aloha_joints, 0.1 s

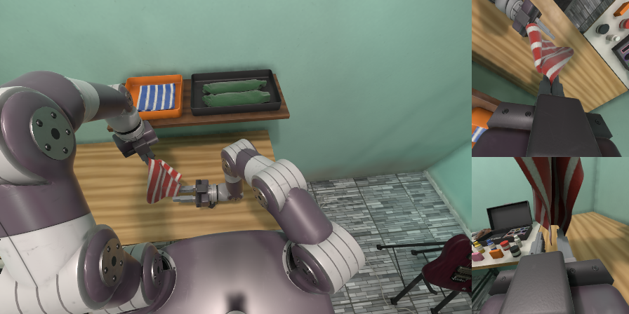R joints -28 76 29 76 -62 -96 -2, 351 186 922, 0 100 9, 100 0 1, 27. L joints 6 -1 26 105 0 50 -155, 382 221 1126, -1 0 -100, -50 87 0, 6. Torso joints 786. Base. Head -6 56. Camera 13 -6 1649, 55 -6 -83, -10 -99 0
[0.097, -0.025, 0.455, 1.837, -0.002, 0.881, -2.713, 0.06, -0.483, 1.320, 0.511, 1.332, -1.090, -1.671, -0.029, 0.29, 0.786, 0.000, 0.000, 0.000, -0.101, 0.978]

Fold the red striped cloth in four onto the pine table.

[0.097, -0.025, 0.455, 1.837, -0.002, 0.881, -2.714, 0.02, -0.509, 1.324, 0.503, 1.321, -1.062, -1.663, -0.015, 0.29, 0.786, 0.000, 0.000, -0.001, -0.099, 0.978]
